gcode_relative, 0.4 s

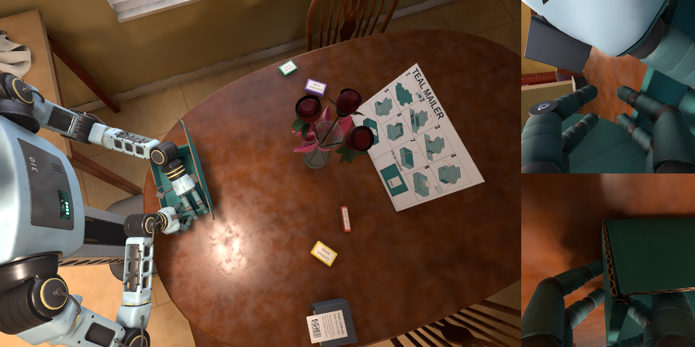R 314 -95 780, 38 10 -92, 0 99 10, 6, tips 18 -11 128, 19 11 128, -19 11 129, -19 -10 128. L 380 -109 855, 17 -88 -45, -8 44 -90, 19, tips 18 16 130, 19 -19 131, -19 -19 131, -19 18 131. Base. Camera 511 -301 1825, 10 25 -96, 94 -34 1

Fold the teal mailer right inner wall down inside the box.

T1 G91 G1 X-0.3 Y0.2 Z0.2 A0.0 B0.0 C0.0 S0.0
T2 G91 G1 X0.3 Y0.2 Z-7.6 A0.0 B0.0 C0.0 S23.7
T2 M100 (thumb) 0.0 2.3 -0.5
T2 M100 (ring) 0.0 1.2 -0.4
